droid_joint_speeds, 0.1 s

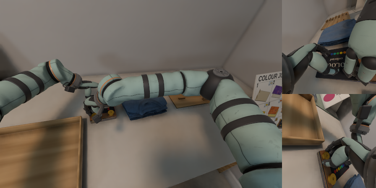R joints 99 53 -80 106 78 -64 67, 573 -34 37, 0 -1 -100, 81 59 -1, 26, tips 9 19 104, 20 58 105, 3 58 105. L joints 103 20 -82 34 -63 68 124, 658 -61 30, -30 -20 -93, -46 89 -5, 50, tips 16 -10 104, 18 -73 105, 5 -72 104. Torso joints 111. Base. Head -24 26. Camera 241 -38 454, 64 -37 -67, -39 -91 13

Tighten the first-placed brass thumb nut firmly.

[-0.20, -0.02, 0.27, -0.57, 1.60, 0.40, -3.22, 0.62, 0.000, 0.000, 0.000, 0.000, 0.000, 0.000, 0.000, 0.000, 0.000, 0.00, -0.01, 0.00, -0.01, 0.00, 0.00, 0.00, 0.32, 0.000, 0.000, 0.000, 0.000, 0.000, 0.000, 0.000, 0.000, 0.000, 0.000, 0.000, 0.000, 0.00, 0.00, 0.00]
